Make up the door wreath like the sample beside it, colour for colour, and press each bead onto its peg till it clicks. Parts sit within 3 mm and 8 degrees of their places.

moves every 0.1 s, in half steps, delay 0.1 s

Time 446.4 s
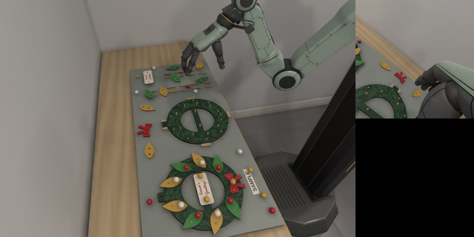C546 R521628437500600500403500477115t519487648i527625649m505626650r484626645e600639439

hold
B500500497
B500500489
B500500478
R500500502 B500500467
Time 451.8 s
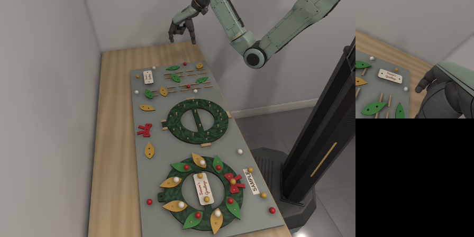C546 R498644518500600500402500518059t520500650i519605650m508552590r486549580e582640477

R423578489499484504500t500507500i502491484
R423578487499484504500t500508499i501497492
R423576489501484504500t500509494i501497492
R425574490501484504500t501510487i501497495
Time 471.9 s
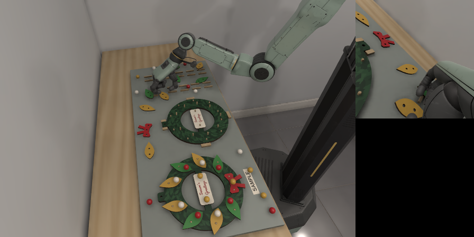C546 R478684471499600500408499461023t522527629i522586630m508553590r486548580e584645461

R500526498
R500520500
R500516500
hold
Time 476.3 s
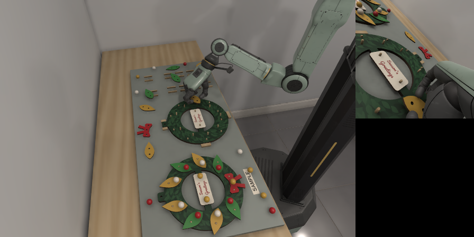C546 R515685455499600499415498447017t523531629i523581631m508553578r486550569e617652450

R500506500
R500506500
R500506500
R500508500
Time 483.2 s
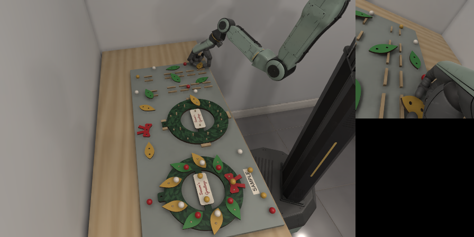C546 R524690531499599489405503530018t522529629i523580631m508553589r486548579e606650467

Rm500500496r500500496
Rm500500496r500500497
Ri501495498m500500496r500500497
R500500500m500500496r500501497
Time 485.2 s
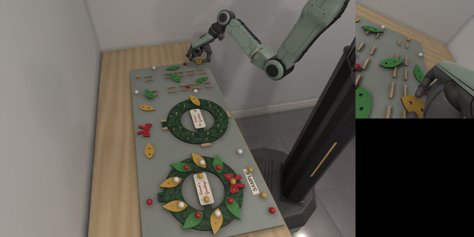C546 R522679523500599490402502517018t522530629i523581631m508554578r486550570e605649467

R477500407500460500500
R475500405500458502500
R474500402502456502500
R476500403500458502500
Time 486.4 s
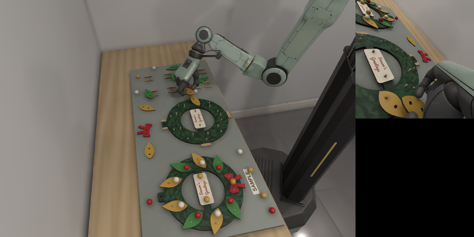C546 R506679461504600497430500429018t522530629i523581631m508554578r486550570e597649458

R475500405499458504500
R476500403497458504500
R475500405497458504500
R475500409497458504500
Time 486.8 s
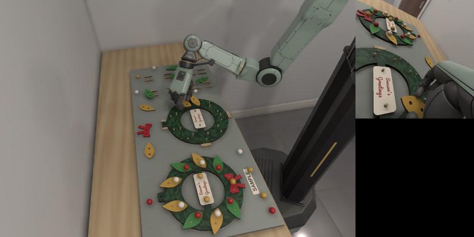C546 R501679442503600498453500412018t522530629i523581631m508554578r486550570e588647454

R476500413498460502500
R479504419498466502500
R483510432498472502500
R487522453498480502500
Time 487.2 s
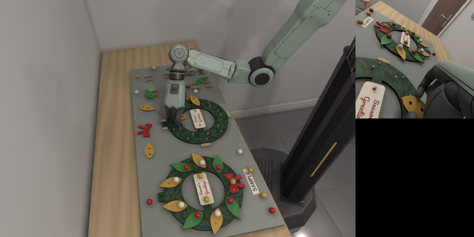C546 R495680420502600498485499401018t522530629i523581631m508554578r486550570e577643449

R492530476498488502500
R497522491
hold
hold
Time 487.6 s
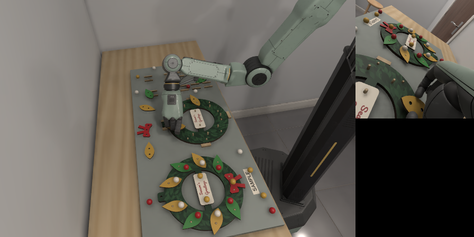C546 R493685413501600498496498400018t522530629i523581631m508554578r486550570e574641447

R500500500
hold
hold
hold
R500500502
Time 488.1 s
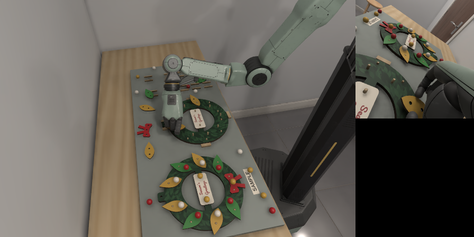C546 R493685413501600497495497400018t522530629i523581631m508554578r486550570e574641447

R500500502500498500500
R498502500
R498504500
R500506500
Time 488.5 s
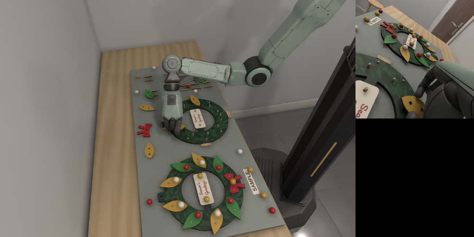C546 R493685413501600497496497400018t522530629i523581631m508554578r486550570e574641447

R502506500
R502506500
R500506500
R500508500
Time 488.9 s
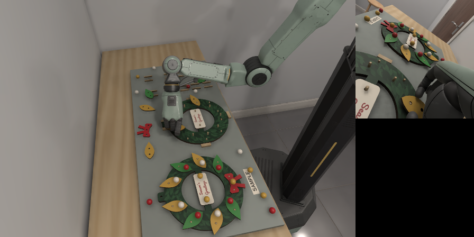C546 R493686413501600497496497400018t522530629i523581631m508554578r486550570e574641447

R500508500
R500508500
R500508500
hold
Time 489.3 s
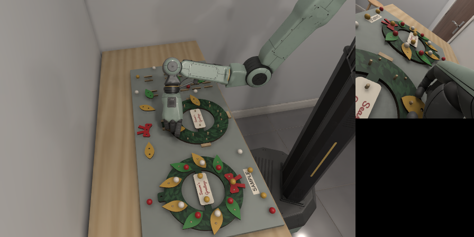C546 R493688413501600497496497400018t522530629i523581631m508554578r486550570e574641447

hold
hold
Rt500502499i500498499
Rt500500499i500499500
Rt500499500i500501500
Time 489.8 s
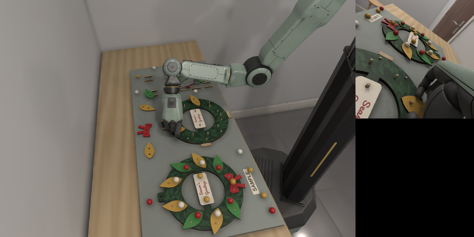C546 R493689413501600497496497400018t522530629i523581631m508554578r486550570e574641447

hold
Rt500498500i500502500
Rt500496500i499505500m500499505r500499504
Rt500497500m500500507r500499507
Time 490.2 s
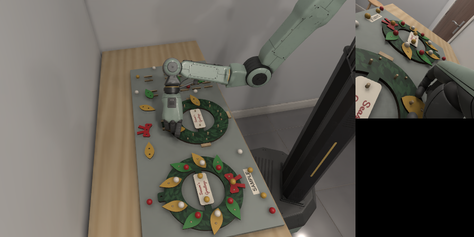C546 R493689413501600497496497400021t522528629i523583631m508554578r486550570e574641447

Rm500500507r500499507
Rm500500506r500500505
Rm500499504r500500503
R500488502r500500502
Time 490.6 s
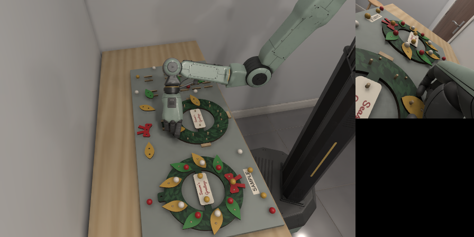C546 R493689413501600497496497400025t522526629i522586631m508553587r486548577e574641447

R501464504500502500500m500500501
R500452526500508502500m500500501
R498458559502516502500
R500474587502524502500
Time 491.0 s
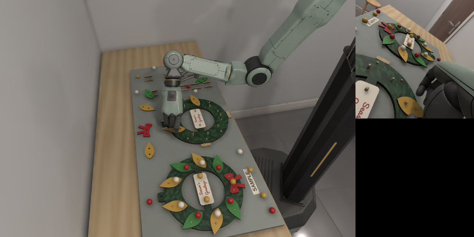C546 R493681417500600497492497400024t522526629i522586631m508552589r486549579e574641448

R499490603503528505500
R500500608503530505500
R498502607503530505500
R498500607505530505500
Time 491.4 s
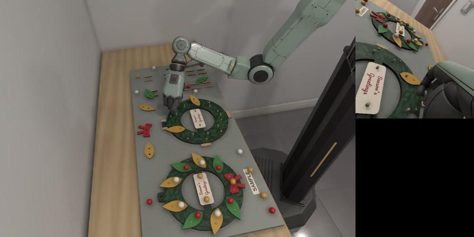C546 R493679440496600499470498404024t522526629i522586631m508552589r486548579e580643455

R498500607506530503500
R498500607506528503500
R496500607506528503500
R496502607506530503500
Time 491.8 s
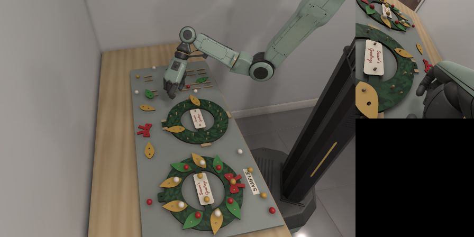C546 R492679464494600503450500413024t522526629i522586631m508552589r486548579e584644461

R499502605506530503500
R499500605508530503500
R496500607508530503500
R495500601506528503500
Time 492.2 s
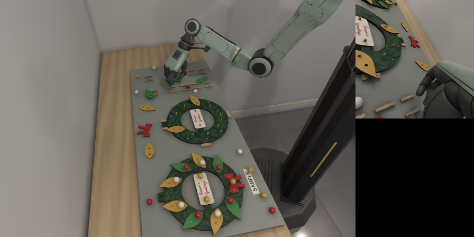C546 R492679488493599508431501427024t522526629i522586631m508552589r486548579e585644467

R497500589506526501500
R498504571506520501500
R498516548506514501500
R499516528504508501500
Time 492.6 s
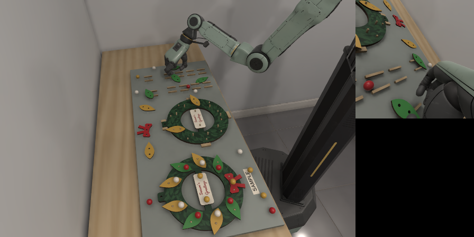C546 R491679505494599512420502440024t522526629i522586631m508552589r486548579e585642473

R500508510
hold
hold
hold
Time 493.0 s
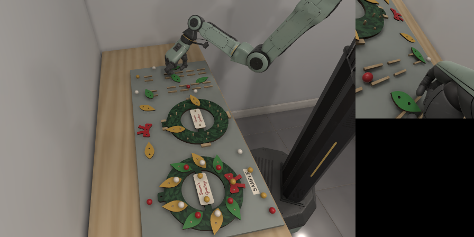C546 R491682509494599514418503443024t522526629i522586631m508552589r486548579e585642474

R498500500
hold
hold
hold
R500506488t500501500i500499500
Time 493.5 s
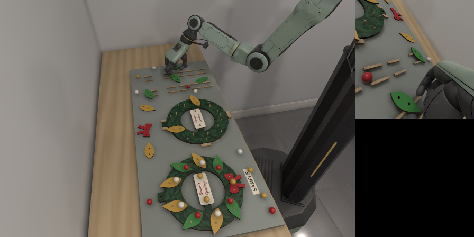C546 R491682509494599514418503443024t522526629i522586631m508552589r486548579e585642474

R500514476
R500520478
R500522486
R501524494
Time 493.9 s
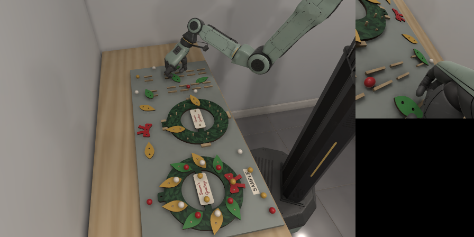C546 R491684505494599514418503443023t522526629i522586631m508552589r486548579e586643472

R500522500500498500500
R500518500
R500512500
hold
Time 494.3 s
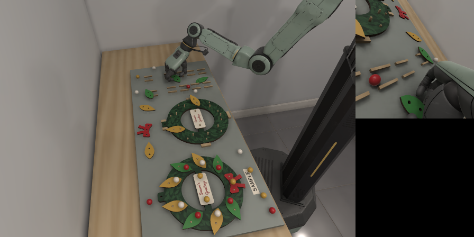C546 R491689504494599514419503442023t522527629i522586631m508552589r486548579e587644471

hold
hold
Rt500503500i501496500
Rt500505500i501495500
Ri501495500
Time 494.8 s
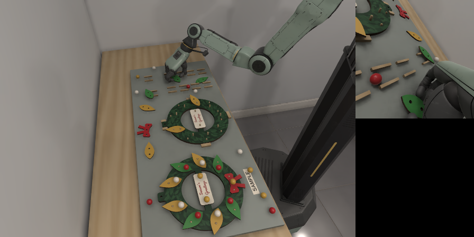C546 R491690504494599514419503442020t522528629i523583631m508552589r486548579e587644471

Rt500503500i500495500
Rt500499499i500499499
Rt500501498i500497498m500500497r500500498
Rt500502498m500499496r500500496
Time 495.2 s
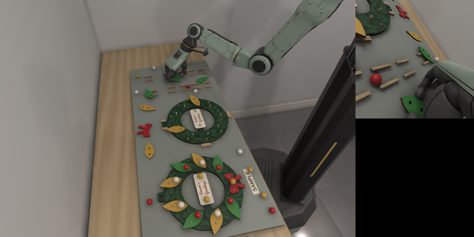C546 R491690504494599514419503442018t522529629i523581631m508552589r486548579e587644471

Rt501504499i501496499
Rm500500496r500500497
Rt500503499m500500496r500500497
Rm500500496r500501497
